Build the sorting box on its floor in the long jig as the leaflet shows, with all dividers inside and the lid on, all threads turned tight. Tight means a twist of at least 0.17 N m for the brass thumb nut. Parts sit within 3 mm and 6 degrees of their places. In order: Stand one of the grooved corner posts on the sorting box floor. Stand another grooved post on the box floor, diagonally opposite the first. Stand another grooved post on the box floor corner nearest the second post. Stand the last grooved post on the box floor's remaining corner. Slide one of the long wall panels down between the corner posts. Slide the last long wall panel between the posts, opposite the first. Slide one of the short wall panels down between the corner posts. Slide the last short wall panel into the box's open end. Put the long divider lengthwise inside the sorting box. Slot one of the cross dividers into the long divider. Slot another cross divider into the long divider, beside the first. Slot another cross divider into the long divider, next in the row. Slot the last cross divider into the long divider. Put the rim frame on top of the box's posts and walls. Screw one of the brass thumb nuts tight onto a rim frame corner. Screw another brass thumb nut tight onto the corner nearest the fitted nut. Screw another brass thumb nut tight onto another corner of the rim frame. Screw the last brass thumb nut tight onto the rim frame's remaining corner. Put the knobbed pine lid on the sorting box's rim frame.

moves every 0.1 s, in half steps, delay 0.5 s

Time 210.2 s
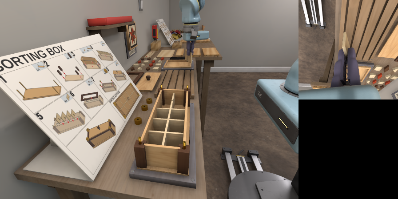C527 R541544436500600501403501477003e580431397

R468500401498456501500
R469500403500456500500
R469500403500456500500e486502473
R469500403500456500500
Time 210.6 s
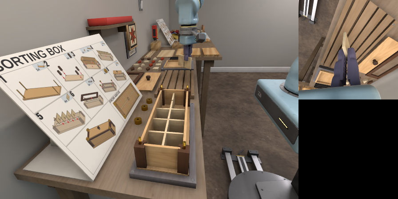C527 R534544414500600501416501446003e579429388

R469500403500456500500
R469502405500458500500
R471506411498460501500
R479520439498472501500
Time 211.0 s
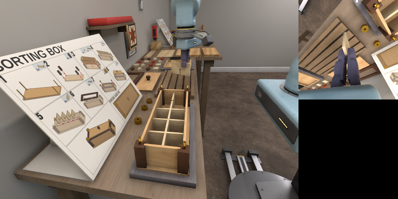C527 R527544392500600501439500421003e577429381

R489532470500486500500
R495524489
hold
hold
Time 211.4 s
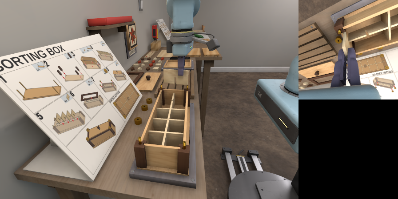C527 R520545371500600501468501405003e572431374

hold
hold
R501506502
R501512502
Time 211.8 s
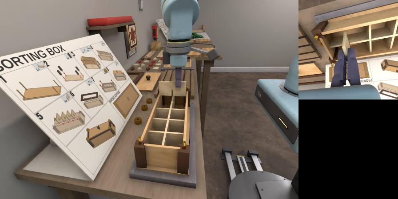C527 R518550365500600500478500402003e568434373

R500514500
R500510500
R500506500
hold
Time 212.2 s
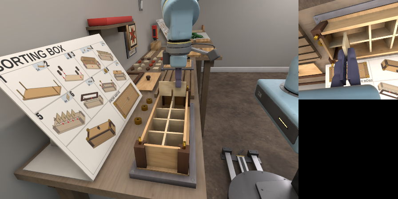C527 R518550365500600500478500403003e567434373

hold
hold
R500510500
R500520500499498498500
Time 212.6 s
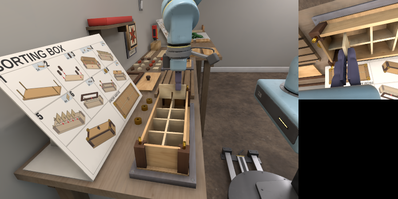C527 R518552365500600500477500403003e566435373

R500528500
R498530501500500500500
R500524500
R500516500
R500510500
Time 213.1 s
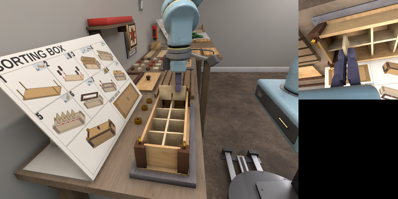C527 R518555365501600500478500402003e564436373

R499508498
hold
R500502500
hold
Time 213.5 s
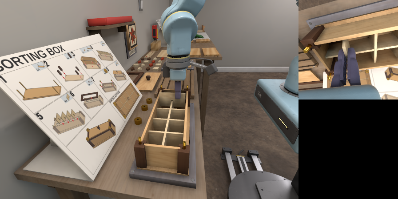C527 R518560365501600500478500402003e560439373

hold
R500512500
R500524500
R500524500
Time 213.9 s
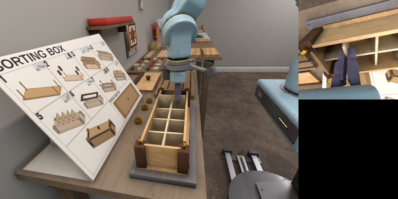C527 R518561365501600500478500402003e559440372

R502516499
R502508499
hold
hold
R500502500500500500519
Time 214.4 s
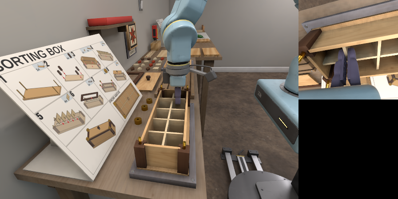C527 R518565365501600500478500402003e557442372

hold
hold
hold
hold
hold
